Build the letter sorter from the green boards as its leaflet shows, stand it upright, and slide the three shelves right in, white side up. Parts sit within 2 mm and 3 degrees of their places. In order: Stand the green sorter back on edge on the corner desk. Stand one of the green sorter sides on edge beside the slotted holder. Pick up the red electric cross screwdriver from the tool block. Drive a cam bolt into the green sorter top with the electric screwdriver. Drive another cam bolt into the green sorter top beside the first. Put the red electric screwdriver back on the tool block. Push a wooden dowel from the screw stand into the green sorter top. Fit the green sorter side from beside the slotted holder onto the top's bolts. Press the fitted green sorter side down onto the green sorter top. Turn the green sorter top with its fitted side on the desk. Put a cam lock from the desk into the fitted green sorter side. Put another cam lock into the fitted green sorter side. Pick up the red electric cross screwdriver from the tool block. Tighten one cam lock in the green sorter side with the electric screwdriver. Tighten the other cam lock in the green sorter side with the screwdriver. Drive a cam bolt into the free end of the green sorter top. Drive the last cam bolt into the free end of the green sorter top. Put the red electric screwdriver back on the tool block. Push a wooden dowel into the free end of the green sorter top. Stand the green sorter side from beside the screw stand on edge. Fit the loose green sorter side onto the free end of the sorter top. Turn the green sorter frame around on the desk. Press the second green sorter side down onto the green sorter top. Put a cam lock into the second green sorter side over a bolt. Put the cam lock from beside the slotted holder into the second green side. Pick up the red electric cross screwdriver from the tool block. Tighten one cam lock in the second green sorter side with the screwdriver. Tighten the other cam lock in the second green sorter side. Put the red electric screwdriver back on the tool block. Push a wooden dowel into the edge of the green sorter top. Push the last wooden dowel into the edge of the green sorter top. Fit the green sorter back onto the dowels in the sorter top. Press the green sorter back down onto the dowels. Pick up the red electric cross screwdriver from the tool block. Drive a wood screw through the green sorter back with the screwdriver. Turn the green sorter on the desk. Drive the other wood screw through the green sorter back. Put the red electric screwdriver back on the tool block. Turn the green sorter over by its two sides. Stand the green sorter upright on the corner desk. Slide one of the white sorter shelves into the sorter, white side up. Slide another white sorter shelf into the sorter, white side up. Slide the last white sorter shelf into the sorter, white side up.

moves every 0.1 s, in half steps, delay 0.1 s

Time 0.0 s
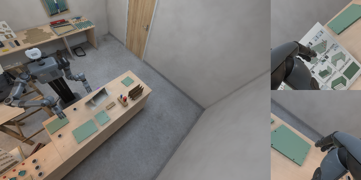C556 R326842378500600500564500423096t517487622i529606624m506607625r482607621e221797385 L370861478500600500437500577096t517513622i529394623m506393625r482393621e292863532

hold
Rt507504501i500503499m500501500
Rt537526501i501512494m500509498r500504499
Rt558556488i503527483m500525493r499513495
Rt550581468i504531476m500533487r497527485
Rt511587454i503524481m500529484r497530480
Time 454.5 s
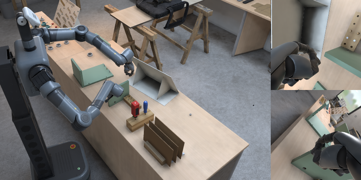C542 R461828593512597522443488581000t535577594i529610621m506540565r487538559e431771486 L480803632439576522423451459000t535422594i529392621m506460565r487463559e409732649

Lt500502503m500500501
Lt499516515i500501500m500501512r500501505
Lt493548530i500502502m500490539r501501527
Lt488574526i500503502m500458555r499479554
Lt484571512m500436544r496443555
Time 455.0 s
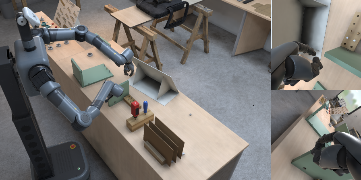C542 R461828593512597522443488581000t535577594i530610620m506540565r487538559e431771486 L480803632439576522423451459000t534439611i529391621m506461581r487465568e409732649

L500500500t487548499m500444520r494432532
Lr496457508
Lm500489499r498480498
Lr499491498
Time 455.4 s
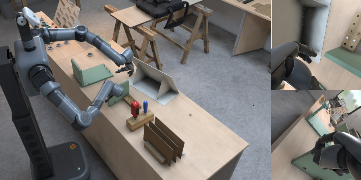C542 R461828593512597522443488581000t535577594i530610620m506540565r487538559e431771486 L480803632439576522423450459096t518510623i529393623m506396625r483402623e409732649

hold
Lt500501500
Lr500499500
hold
R496500498 L498500500500502500500t500495502i499511502m500506500r501507500
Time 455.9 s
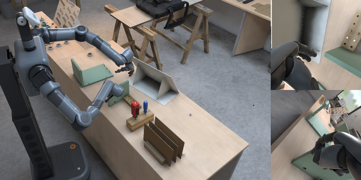C542 R461828593512597522443488581000t535577594i530610620m506540565r487538559e431771486 L480803632439576522423451459096t517513622i529393623m506393625r482393621e409732649

R492500496 L498500498498506498500t500489502i498517502m500511500r501512500
R490500492 L496502496496510496500t500489501i499515501m500512500r501512500
R490498492 L494504494494512496500t500488500i499511500m500512500r501512500
R486498492 L492504494492516496500t500489500i499511500m500512500r501512500
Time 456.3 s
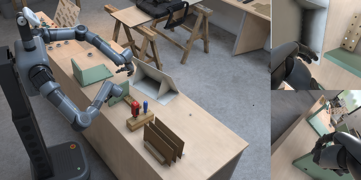C542 R460828592512597522443488581000t535577594i530610620m506540565r487538559e430771485 L480803631441578524421451464081t517503624i528409625m506403625r483404621e409732651

R482500492500496502500 L490506492488520494500t500487500i500505500m500512500r501512500
R480496490500494502500 L488506492488522492500t500494500i500504500m500506500r500505500
R480488490 L488506492488524492500t500496500i500503500m500505500r500504500e478494538
R484470492500498500500 L488506492486524492500t500501500i500500499m500501500e476494538
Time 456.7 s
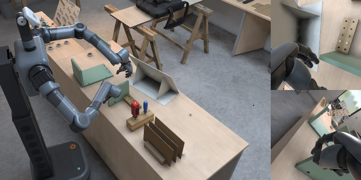C542 R456827589510597523441488580000t535577594i530610620m506540565r487538559e428770482 L478805630450583526413453482056t517490624i527418625m506416625r484417621e404731660

R488444492 L488506490486526492500t500490499i500505499m500503499
R496430486500504502500 L488506490486526492500t500498500i500501500m500502500r500501500
R508432474502516504500 L488506492486524492500t500493500i500505500m500503500
R524442456502532504500 L488508492486526492500t500502500i500499500m500501500
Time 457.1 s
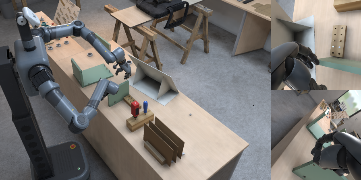C542 R454817587510597523442487580000t535577594i530610620m506540565r487538559e429766478 L476806628459588526409458501048t517485623i526421624m506419624r484419621e400732665

R543454438502550506500e469452434 L488508492486526490500
R553462429504558508500 L488508490486524490500
R557464425504562508500 L488508490486526492500
R559466425504562506500 L490506492486526492500
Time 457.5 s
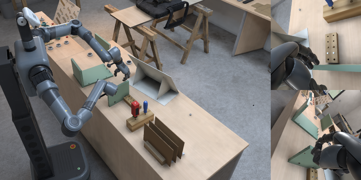C542 R464805573514597521478483596000t535577594i530610620m506540565r487538559e420753462 L474808625472593523409467526050t517487623i527421624m506420624r484419621e393734673

R559468427504562506500 L488508494486526492500e476502522
R557466427502562506500 L488508494486526492500e478500520
R557466427502562506500 L488510494486526492500
R559466427502562506500 L488508494486524492500
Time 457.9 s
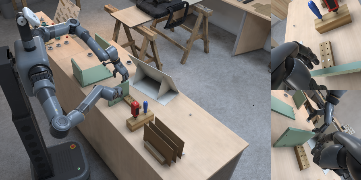C542 R477797556517597515525480595000t535577594i530610620m506540565r487538559e411743453 L471810623483597518415476547050t517487623i527421624m506420624r484419621e388735677

R561466425502562506500 L488508492486524492500
R559468423502562506500 L490508490486526492500
R561468423502562506500 L490508492486526492500
R561466423502564506500 L490508494488524492500
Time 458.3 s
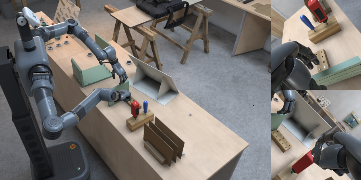C542 R490790540518598510566481573000t535577594i530610620m506540565r487538559e404745451 L469812621492599510425487565050t517487623i527421624m506420624r484419621e383737680

R561466423502564506500 L490508494488522492500
R557468427502560506500 L492506496490518494500
R555468431502558506500 L494504496492514496500
R547474441502550506500 L496504496494512496500
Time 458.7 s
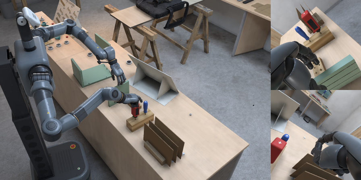C542 R502782524516599505592484535000t535577594i530610620m506540565r487538559e406748452 L468814620499600503436497577050t517487623i527421624m506420624r484419621e381738682

R534482458500536504500 L496504498496508498500
R520490476498520502500 L498502500496504500500
R508496490498508500500 L498500500498502500500
R500500498
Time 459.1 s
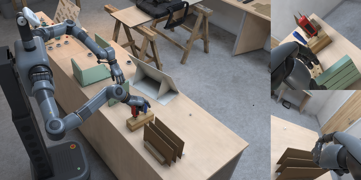C542 R509778516514599502598486513000t535577594i530610620m506540565r487538559e409748453 L467814619500600500440500580050t517487623i527421624m506420624r484419621e380739682

hold
hold
R500500500 L510512500500494500500t500495500i500505500m500504500r500505500
L518526500500490502500
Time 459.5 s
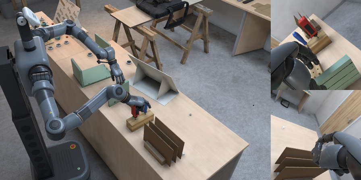C542 R509778516514599502598486512000t535577594i530610620m506540565r487538559e409748453 L467814619501600500440500580050t517487623i527421624m506420624r484420621e381740681

L514540500t500495500m500504500r500505500
L506550500500498500500t500496500i500504500m500504500r500505500e508522488
L500554500t500496500m500504500e504520490
L500550500t500496500i500502500m500501500
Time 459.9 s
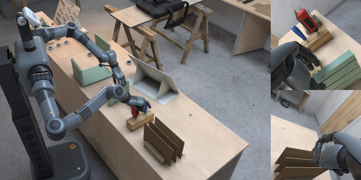C542 R509778516514599502598486512000t535577594i530610620m506540565r487538559e409748453 L470824619499600500436500577038t517481623i526427624m506426624r485426621e383745678

L498552500t501482496i499509498m500504499
L498552500t500498500i500501500m500501500
L500542502t501489497i499506499m500505499
L500532500t499509502i500496501m500499501
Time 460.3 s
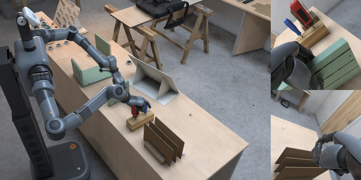C542 R509778516514599502598486512000t535577594i530610620m506540565r487538559e409748453 L470834619499600500436500577023t518470622i525432623m506429624r485428621e384749676

L500516500
hold
hold
hold
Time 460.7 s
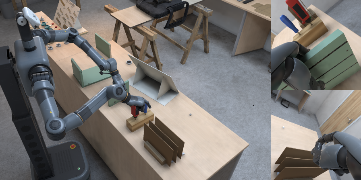C542 R509778516514599502598486512000t535577594i530610620m506540565r487538559e409748453 L470838619500600500436500577033t517478624i526429624m506428625r485428621e384751675

hold
Lt500496500i500501500m500503500r500503500
Lt500494500i500503500m500505500r500505500
Lt500494500m500505500
L500500500t500495500i500503500m500505500r500505500
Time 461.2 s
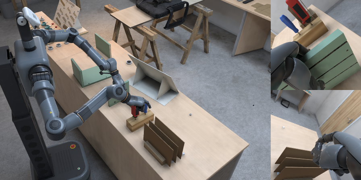C542 R509778516514599502598486512000t535577594i530610620m506540565r487538559e409748453 L470838619500600500436500577027t517474624i526430624m506432625r485431621e384751675

Lt500496500i500503500m500505500r500505500
Lt500496500i500503501m500505500r500505500
Lt500496500i500503501m500505500r500505500
Lt500496500i500504500m500505500r500505500
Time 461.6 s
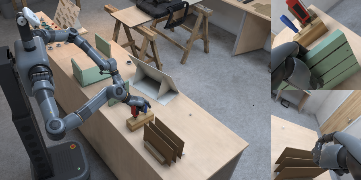C542 R509778516514599502598486512000t535577594i530610620m506540565r487538559e409748453 L470838619500600500436500577016t517469624i525434625m506438625r486438621e384752675

Lt501500500i499506500m500501500r500505500
Li499506500r500500499
Li499506500r500499500
Lt500499500i499507500m500499500
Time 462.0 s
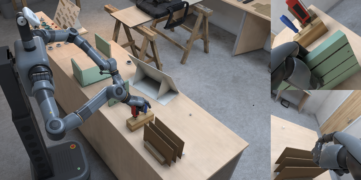C542 R509778516514599502598486512000t535577594i530610620m506540565r487538559e409748453 L470838619500600500437500577014t517470624i525440625m506439625r486440621e384751675

Lt501480494i499511496m500506498r500502499
Lt504463483i498520490m500511495r500505498
Lt508451471i498527484m500515493r501507497
Lt508454472
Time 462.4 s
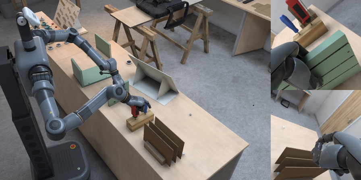C542 R509778516514599502598486512000t535577594i530610620m506540565r487538559e409748453 L470838619500600500436500577010t516467623i525441625m506441624r486440620e384752675

Li498529485m500515493
Lt508455473
hold
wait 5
L500496500
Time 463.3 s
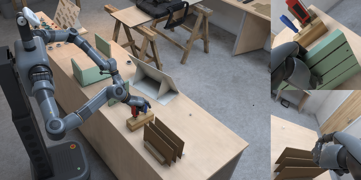C542 R509778516514599502598486512000t535577594i530610620m506540565r487538559e409748453 L470838619500600500436500577009t516466623i525441625m506440624r486440620e384752675

L500482500
L500466500
L500450500
L500436500500498500500e498466516
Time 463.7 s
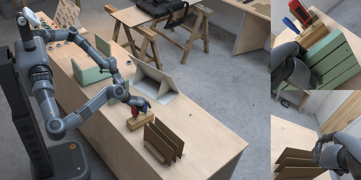C542 R509778516514599502598486513000t535577594i530610620m506540565r487538559e409748453 L470832619500600500436500577009t516466623i525441625m506440624r486440620e383749677

L500422500500496500500e494456520
L498414500500494500500e492456520
L500400500500484500500e486452522
L500388500500476500500e482452522
